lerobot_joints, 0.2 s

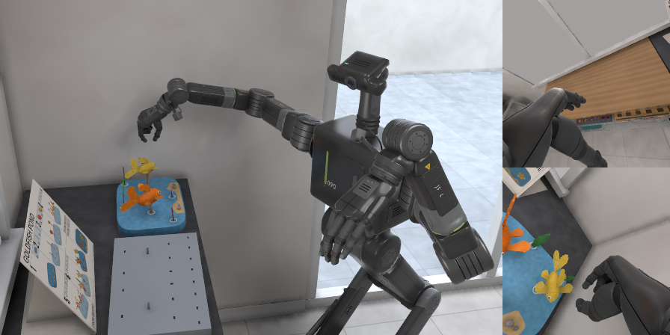R joints 105 103 -89 87 68 -67 -2, 324 -730 242, -13 -29 -95, 94 -34 -2, 9, tips 15 30 125, 15 64 126, 7 43 74, -10 40 66, -21 39 59. L joints 99 54 -37 89 71 -116 22, 453 379 483, 0 0 -100, -100 0 0, 96, tips 15 12 123, 21 -106 124, 4 -106 125, -13 -107 122, -28 -104 102. Torso joints 300. Base. Camera 1133 974 1089, -53 -71 -46, -81 59 3
{"right_j1.pos": 104.9, "right_j2.pos": 102.7, "right_j3.pos": -89.5, "right_j4.pos": 86.7, "right_j5.pos": 68.1, "right_j6.pos": -67.5, "right_j7.pos": -1.5, "right_grip.pos": 9, "right_thumb_x.pos": 14.7, "right_thumb_y.pos": 29.8, "right_thumb_z.pos": 124.5, "right_index_x.pos": 15.1, "right_index_y.pos": 64.2, "right_index_z.pos": 125.5, "right_middle_x.pos": 6.5, "right_middle_y.pos": 43.0, "right_middle_z.pos": 73.7, "right_ring_x.pos": -10.2, "right_ring_y.pos": 40.3, "right_ring_z.pos": 65.9, "right_little_x.pos": -21.3, "right_little_y.pos": 39.3, "right_little_z.pos": 59.4, "left_j1.pos": 98.6, "left_j2.pos": 54.2, "left_j3.pos": -36.7, "left_j4.pos": 89.3, "left_j5.pos": 70.5, "left_j6.pos": -116.3, "left_j7.pos": 22.4, "left_grip.pos": 100, "left_thumb_x.pos": 15.1, "left_thumb_y.pos": 12.0, "left_thumb_z.pos": 123.1, "left_index_x.pos": 21.1, "left_index_y.pos": -105.7, "left_index_z.pos": 124.2, "left_middle_x.pos": 4.0, "left_middle_y.pos": -106.2, "left_middle_z.pos": 125.3, "left_ring_x.pos": -12.5, "left_ring_y.pos": -106.9, "left_ring_z.pos": 121.5, "left_little_x.pos": -28.1, "left_little_y.pos": -104.4, "left_little_z.pos": 102.2, "t1.pos": 300.3, "forward.pos": 0.0, "left.pos": 0.0, "turn_left.pos": 0.0}

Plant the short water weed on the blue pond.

{"right_j1.pos": 104.8, "right_j2.pos": 108.6, "right_j3.pos": -84.4, "right_j4.pos": 99.4, "right_j5.pos": 68.7, "right_j6.pos": -76.7, "right_j7.pos": -0.3, "right_grip.pos": 9, "right_thumb_x.pos": 14.8, "right_thumb_y.pos": 30.4, "right_thumb_z.pos": 124.5, "right_index_x.pos": 15.0, "right_index_y.pos": 63.9, "right_index_z.pos": 125.4, "right_middle_x.pos": 6.5, "right_middle_y.pos": 43.4, "right_middle_z.pos": 74.2, "right_ring_x.pos": -10.2, "right_ring_y.pos": 40.3, "right_ring_z.pos": 65.6, "right_little_x.pos": -21.0, "right_little_y.pos": 39.4, "right_little_z.pos": 59.5, "left_j1.pos": 98.5, "left_j2.pos": 54.2, "left_j3.pos": -36.7, "left_j4.pos": 89.4, "left_j5.pos": 70.5, "left_j6.pos": -116.3, "left_j7.pos": 22.4, "left_grip.pos": 100, "left_thumb_x.pos": 15.1, "left_thumb_y.pos": 12.0, "left_thumb_z.pos": 123.1, "left_index_x.pos": 21.1, "left_index_y.pos": -105.6, "left_index_z.pos": 124.2, "left_middle_x.pos": 4.0, "left_middle_y.pos": -106.2, "left_middle_z.pos": 125.3, "left_ring_x.pos": -12.5, "left_ring_y.pos": -106.9, "left_ring_z.pos": 121.5, "left_little_x.pos": -28.1, "left_little_y.pos": -104.4, "left_little_z.pos": 102.2, "t1.pos": 300.3, "forward.pos": 0.0, "left.pos": 0.2, "turn_left.pos": 0.0}
